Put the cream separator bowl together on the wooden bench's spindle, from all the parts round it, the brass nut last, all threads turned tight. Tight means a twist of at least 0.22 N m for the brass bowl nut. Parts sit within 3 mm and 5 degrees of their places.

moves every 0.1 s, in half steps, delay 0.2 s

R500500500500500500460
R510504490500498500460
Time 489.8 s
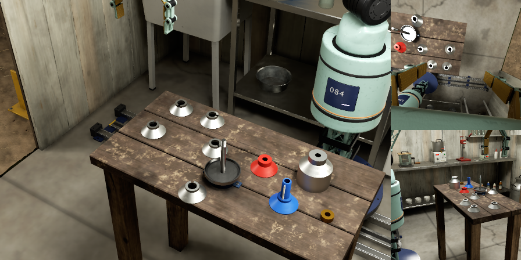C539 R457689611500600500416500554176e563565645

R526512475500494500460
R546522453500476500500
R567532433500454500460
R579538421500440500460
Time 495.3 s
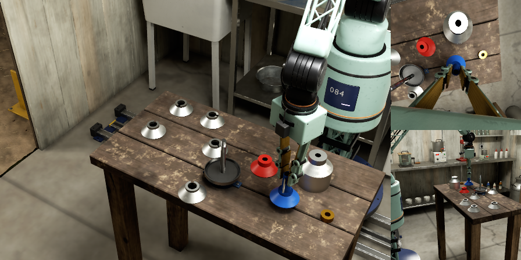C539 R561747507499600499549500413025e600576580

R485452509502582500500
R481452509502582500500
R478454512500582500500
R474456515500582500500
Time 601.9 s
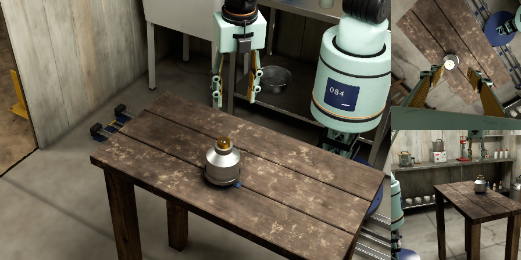C539 R524706541500600500598500520080e594559613

hold
hold
hold
hold
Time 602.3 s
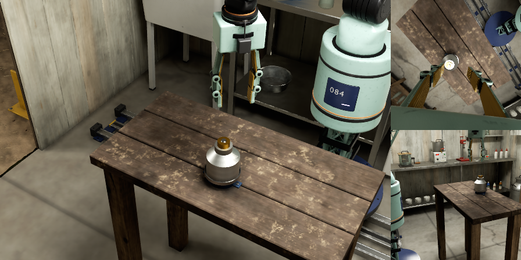C539 R524706541500600500598500520080e594559613

done
